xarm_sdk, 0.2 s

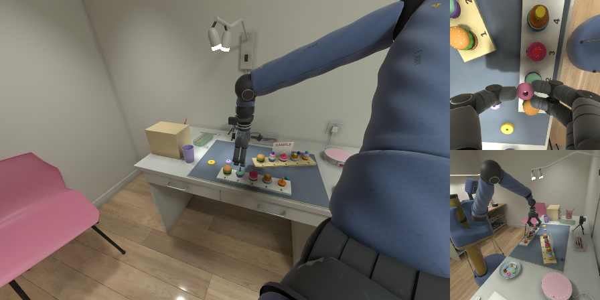R 564 -497 96, 1 -1 -100, -57 82 -1, 21, tips 0 -24 159, 15 20 160, -15 20 160. Base. Head -37 31. Camera 125 -61 534, 68 -52 -52, -60 -80 0
arm.set_servo_cartesian([563.6, -496.9, 96.4, -179.2, 0.1, -145.5])
arm.set_gripper_position(119)
arm.move_thumb(0.0, -24.0, 158.7)
arm.move_index(15.2, 19.7, 160.2)
arm.move_middle(-15.2, 19.9, 160.4)
base.move(0.0, 0.0, 0.0)
head.move(-37.2, 30.9)

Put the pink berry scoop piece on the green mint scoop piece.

arm.set_servo_cartesian([554.2, -483.8, 89.0, -179.8, 0.0, -145.6])
arm.set_gripper_position(36)
arm.move_thumb(0.0, -22.8, 157.7)
arm.move_index(15.2, 17.0, 159.1)
arm.move_middle(-15.2, 18.3, 160.0)
head.move(-37.1, 31.0)
